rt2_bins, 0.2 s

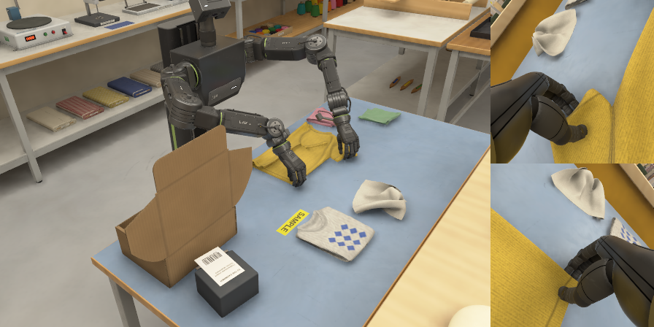R 598 -167 13, -1 1 -100, 100 0 -1, 17, tips 12 23 104, 18 52 106, 4 54 105, -10 54 102, -24 54 92. L 645 79 13, 0 0 -100, -87 50 0, 23, tips 12 -21 104, 18 -58 106, 4 -55 105, -11 -56 102, -24 -56 92. Base. Camera 1276 -1188 882, -56 63 -55, 76 65 -4

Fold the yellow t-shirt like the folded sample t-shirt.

0 126 127 128 128 128 128 225 128 129 128 128 125 128 128 125 128 128 125 128 128 125 128 126 129 128 128 128 128 213 128 126 128 128 131 128 128 131 128 128 131 128 129 131 128 128 128 128
